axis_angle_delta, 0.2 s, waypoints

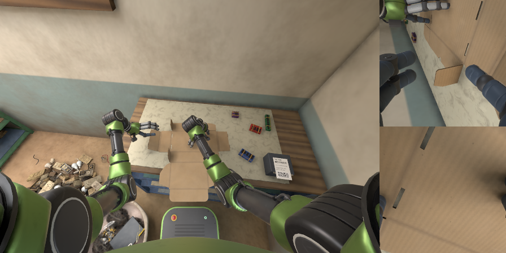R 566 -64 885, 1 1 -100, -58 81 0, 126, tips 0 -75 145, 12 75 146, -12 75 147. L 564 209 981, 15 -88 -45, -7 44 -90, 55, tips 0 35 146, 12 -37 146, -12 -37 146. Base. Head 0 56. Camera 101 0 1718, 56 0 -83, 0 -100 0

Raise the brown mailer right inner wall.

right position: -0.3 -0.1 -1.2; rotation: -0.96 -0.14 -0.25 0.6; gripper: 11.7; thumb: 0.0 0.5 0.2; index: 0.0 -0.9 0.3; middle: 0.0 -0.6 0.2
left position: 0.0 4.0 -1.0; rotation: -0.97 0.02 0.23 0.5; gripper: 6.0; thumb: 0.0 0.5 0.0; index: 0.0 0.0 0.0; middle: 0.0 0.0 0.0
base: 0.0 0.0 0.0
head: 0.1 0.0
